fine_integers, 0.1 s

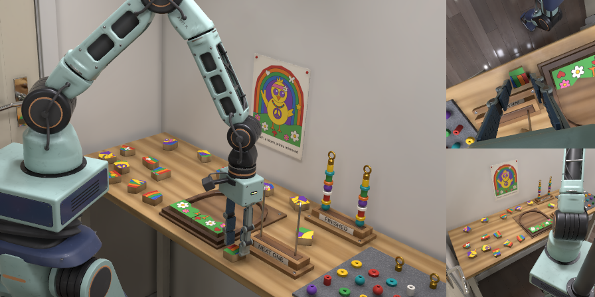R 147 -418 41, 0 1 -100, 56 83 1, 46. Base. Camera -1116 -807 848, 87 30 -39, 34 -94 4
14726,-41821,4143,-9218,-30012,-141,4578,0,0,0

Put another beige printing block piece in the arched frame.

14726,-41831,3589,-9235,-30025,-113,4577,-7,15,-1
